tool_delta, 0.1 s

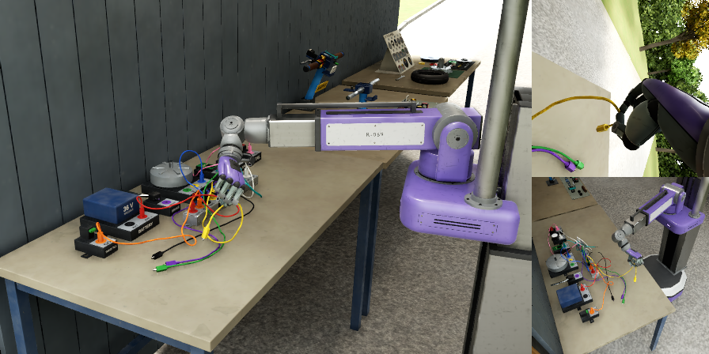R -108 628 1368, -44 84 -33, 47 -10 -88, 0, tips 18 40 103, 20 52 103, 7 33 70, -8 28 64, -17 31 56. Base. Camera 805, 0 37 93, 100 -1 0

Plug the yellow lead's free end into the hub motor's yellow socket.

R503521509492503486501t501511493i503490492m500500501r500500499l500500501
